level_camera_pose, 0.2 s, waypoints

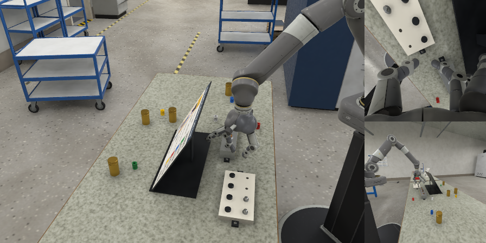R 202 737 954, 0 100 0, -75 0 66, 29, tips 0 -27 175, 30 124 157, 0 25 178, -30 119 162. Base. Camera 854, -1 54 84, 100 2 0
R551684488500600500425500566029t500500500i500500500m500500500r500500500 B500500500

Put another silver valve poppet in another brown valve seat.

R551687475500600500421500562030i500499501r500504496
